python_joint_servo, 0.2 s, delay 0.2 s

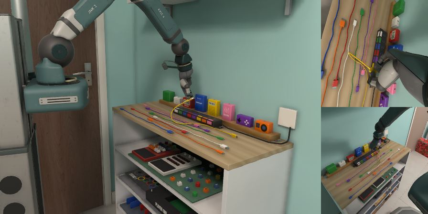R joints -11 37 102 24 -62, 591 82 112, 7 -53 -85, 38 80 -47, 4, tips 18 33 106, 18 60 108, 6 44 64. Torso joints 712. Base. Camera 89 -1000 376, 31 92 -24, 95 -32 1
arm.servo_j([-0.197, 0.639, 1.778, 0.425, -1.089])
arm.gripper.move(0.004)
arm.move_thumb(0.018, 0.033, 0.106)
arm.move_index(0.018, 0.060, 0.108)
arm.move_middle(0.006, 0.044, 0.064)
torso.move(0.712)
base.move(0.000, 0.000, 0.000)

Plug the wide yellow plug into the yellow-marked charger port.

arm.servo_j([-0.135, 0.668, 1.770, 0.308, -0.867])
arm.gripper.move(0.000)
arm.move_thumb(0.019, 0.041, 0.103)
arm.move_index(0.019, 0.053, 0.105)
